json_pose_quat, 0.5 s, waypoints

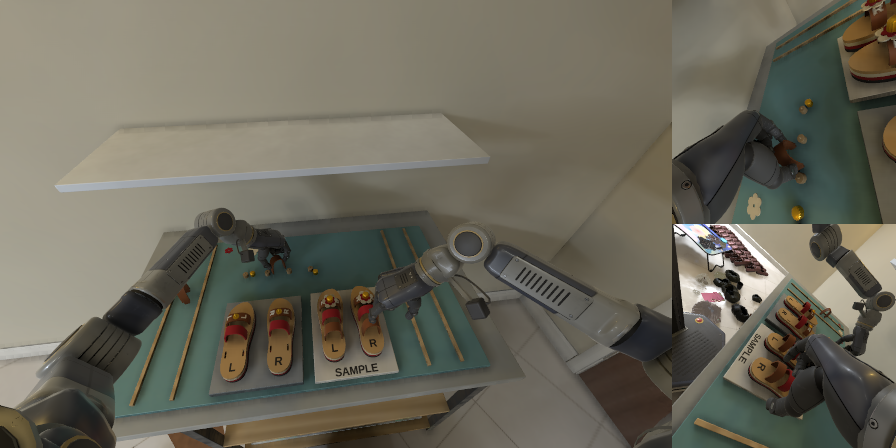R 399 -100 139, 0 0 -100, -17 99 0, 43, tips 15 7 125, 15 87 125, 7 43 74, -10 40 66, -22 39 59. L 603 206 54, 0 0 -100, -62 78 0, 20, tips 15 -23 124, 16 -71 125, 6 -43 67, -10 -40 59, -21 -40 53. Base. Camera 117 4 669, 73 4 -68, 5 -100 0
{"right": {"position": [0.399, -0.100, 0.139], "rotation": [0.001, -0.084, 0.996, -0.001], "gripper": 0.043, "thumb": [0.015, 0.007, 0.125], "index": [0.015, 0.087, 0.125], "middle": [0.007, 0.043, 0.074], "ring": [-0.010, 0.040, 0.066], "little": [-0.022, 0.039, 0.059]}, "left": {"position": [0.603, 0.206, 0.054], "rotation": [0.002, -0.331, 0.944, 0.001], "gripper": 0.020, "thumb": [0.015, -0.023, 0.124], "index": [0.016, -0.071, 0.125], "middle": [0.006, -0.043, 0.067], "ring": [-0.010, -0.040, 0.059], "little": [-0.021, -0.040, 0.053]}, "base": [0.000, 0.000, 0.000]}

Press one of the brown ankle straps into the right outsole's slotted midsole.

{"right": {"position": [0.399, -0.101, 0.139], "rotation": [0.002, -0.084, 0.996, -0.004], "gripper": 0.044, "little": [-0.021, 0.039, 0.059]}, "left": {"position": [0.593, 0.206, 0.074], "rotation": [0.001, -0.331, 0.944, -0.004], "gripper": 0.006, "thumb": [0.016, -0.041, 0.119], "index": [0.018, -0.053, 0.120], "middle": [0.006, -0.045, 0.063], "ring": [-0.010, -0.041, 0.057], "little": [-0.021, -0.041, 0.051]}}
